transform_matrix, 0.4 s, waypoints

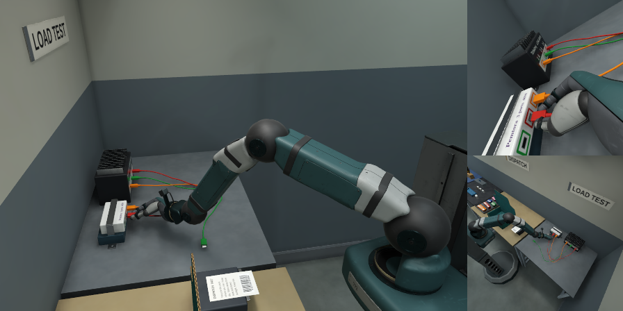R 544 -605 53, 92 -24 -31, -31 -93 -19, 4, tips 10 34 124, 16 59 126, 7 46 62. Base. Camera 580 384 705, -32 -84 -43, -93 36 0
matrix: 0.246 -0.306 0.920 0.544 -0.267 -0.934 -0.239 -0.605 0.932 -0.187 -0.312 0.053; gripper: 0.004; thumb: 0.010 0.034 0.124; index: 0.016 0.059 0.126; middle: 0.007 0.046 0.062
base: 0.000 0.000 0.000

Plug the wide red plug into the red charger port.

matrix: 0.249 -0.306 0.919 0.548 -0.265 -0.934 -0.240 -0.606 0.932 -0.184 -0.313 0.053; gripper: 0.000; thumb: 0.018 0.066 0.110; index: 0.022 0.027 0.110
